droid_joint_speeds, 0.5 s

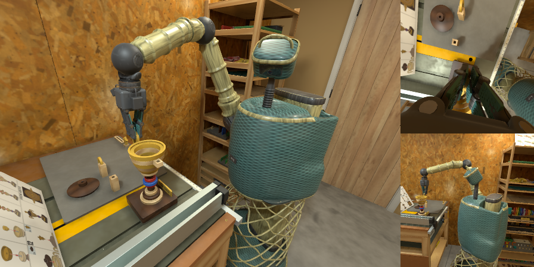R joints 157 5 40 94 -21 -72 111, 657 60 1141, 3 -3 -100, -93 -38 -2, 8. Torso joints 474. Base. Camera 658 668 1401, -34 -84 -41, -93 36 4

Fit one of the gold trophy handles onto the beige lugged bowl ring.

[0.00, -0.01, 0.00, 0.01, -0.02, 0.01, -0.02, 1.00, 0.000, 0.000, 0.000, 0.000]
